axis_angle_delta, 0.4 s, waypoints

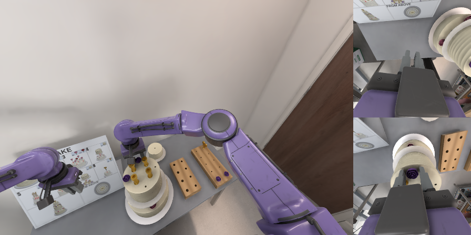R 488 102 295, 0 0 -100, 25 -97 0, 39. L 403 339 298, 0 0 -100, 0 -100 0, 14. Base. Camera 134 -18 829, 76 -17 -63, -21 -98 0

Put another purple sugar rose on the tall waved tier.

right position: -0.1 -0.7 5.8
left position: 0.0 0.0 0.0
base: 0.0 0.0 0.0
